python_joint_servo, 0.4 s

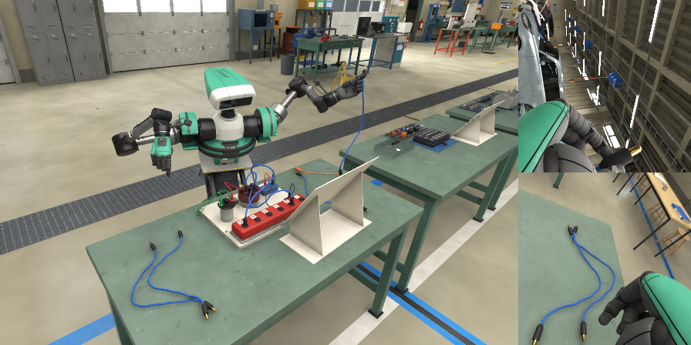R joints 81 76 -32 121 77 -99 44, 466 -324 284, 1 1 -100, 99 -14 1, 16, tips 15 25 124, 16 68 125, 6 44 74, -10 40 66, -21 39 60. L joints 52 136 -27 127 7 -86 -145, 355 561 603, 65 36 67, 48 -88 0, 2, tips 21 -34 124, 16 -58 125, 6 -45 63, -10 -43 55, -22 -42 51. Torso joints 179. Base. Camera 1649 -332 917, -83 27 -48, 29 96 4
right.servo_j([1.414, 1.327, -0.550, 2.105, 1.339, -1.734, 0.760])
right.gripper.move(0.016)
right.move_thumb(0.015, 0.025, 0.124)
right.move_index(0.016, 0.068, 0.125)
right.move_middle(0.006, 0.044, 0.074)
right.move_ring(-0.010, 0.040, 0.066)
right.move_little(-0.021, 0.039, 0.060)
left.servo_j([0.908, 2.380, -0.465, 2.211, 0.129, -1.502, -2.524])
left.gripper.move(0.002)
left.move_thumb(0.021, -0.034, 0.124)
left.move_index(0.016, -0.058, 0.125)
left.move_middle(0.006, -0.045, 0.063)
left.move_ring(-0.010, -0.043, 0.055)
left.move_little(-0.022, -0.042, 0.051)
torso.move(0.179)
base.move(0.000, 0.000, 0.000)

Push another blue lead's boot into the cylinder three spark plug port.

right.gripper.move(0.015)
right.move_thumb(0.015, 0.026, 0.124)
right.move_index(0.015, 0.068, 0.125)
left.gripper.move(0.000)
left.move_thumb(0.021, -0.071, 0.106)
left.move_index(0.023, -0.023, 0.106)
left.move_ring(-0.011, -0.043, 0.056)
